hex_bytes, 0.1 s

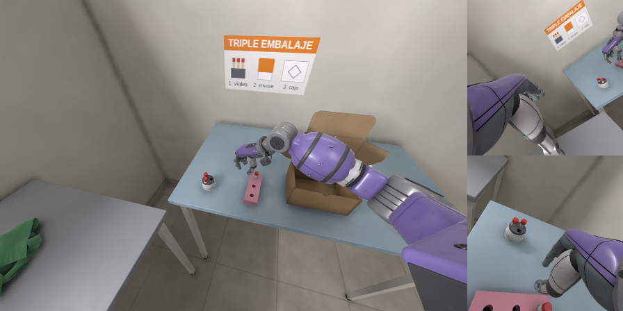R 41 448 414, -2 100 1, -79 -2 61, 15, tips 15 25 124, 15 68 125, 6 43 74, -10 40 66. L -428 177 131, 5 97 25, -22 26 -94, 96, tips 15 12 123, 21 -106 124, 4 -106 125, -13 -107 122. Base. Camera 530, 0 67 74, 100 0 0

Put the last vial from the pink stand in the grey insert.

76B79580B818805876D44800800800800800800800800800800800800800800800800800800000800800800800800800800800800800800800800800800
